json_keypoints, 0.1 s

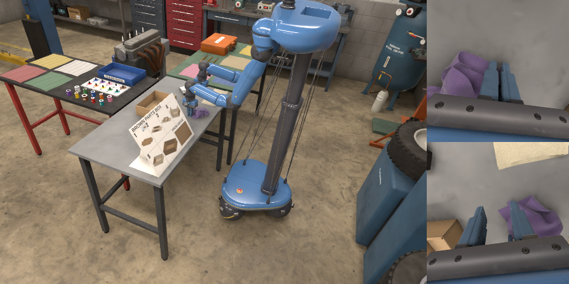R 524 15 98, 14 0 -99, -99 0 -14, 40. L 516 164 14, 0 0 -100, 100 0 0, 8. Base. Camera -237 1626 1093, 28 -73 -62, -91 -40 6
{"right": {"points": [506.7, 15.1, 217.2, 553.1, 14.8, 102.6, 494.1, 15.0, 94.2]}, "left": {"points": [515.9, 164.4, 133.5, 530.1, 163.9, 13.6, 502.3, 164.1, 13.5]}, "base": [0.0, 0.0, 0.000]}

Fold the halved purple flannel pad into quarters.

{"right": {"points": [507.4, 15.4, 216.9, 553.7, 15.1, 102.2, 494.7, 15.3, 93.9]}, "left": {"points": [516.6, 164.8, 130.7, 529.4, 164.3, 10.7, 502.5, 164.5, 10.8]}, "base": [0.0, 0.1, 0.000]}
